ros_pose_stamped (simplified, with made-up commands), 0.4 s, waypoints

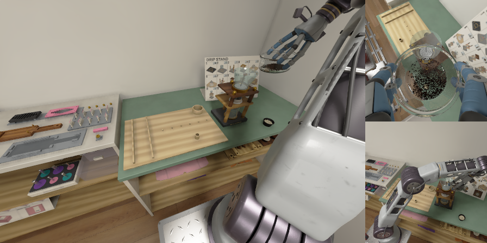R 724 -396 1160, 26 44 -86, 86 -50 0, 121, tips 19 -69 147, 18 68 147, -18 63 147, -18 -63 147. Head -18 43. Camera 315 164 1313, 70 -23 -68, -31 -95 0
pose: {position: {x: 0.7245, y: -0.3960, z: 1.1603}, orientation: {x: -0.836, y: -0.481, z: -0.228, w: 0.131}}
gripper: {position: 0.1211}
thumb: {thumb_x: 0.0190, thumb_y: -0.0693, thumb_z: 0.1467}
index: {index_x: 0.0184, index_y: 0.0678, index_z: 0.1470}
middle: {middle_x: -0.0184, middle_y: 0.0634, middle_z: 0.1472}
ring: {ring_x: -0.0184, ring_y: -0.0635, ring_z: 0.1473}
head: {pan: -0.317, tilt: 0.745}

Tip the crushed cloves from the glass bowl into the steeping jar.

pose: {position: {x: 0.7243, y: -0.3966, z: 1.1609}, orientation: {x: -0.836, y: -0.481, z: -0.228, w: 0.131}}
gripper: {position: 0.1071}
thumb: {thumb_x: 0.0184, thumb_y: -0.0223, thumb_z: 0.1485}
index: {index_x: 0.0204, index_y: -0.0022, index_z: 0.1410}
middle: {middle_x: -0.0174, middle_y: -0.0045, middle_z: 0.1362}
ring: {ring_x: -0.0174, ring_y: 0.0026, ring_z: 0.1373}
head: {pan: -0.319, tilt: 0.744}
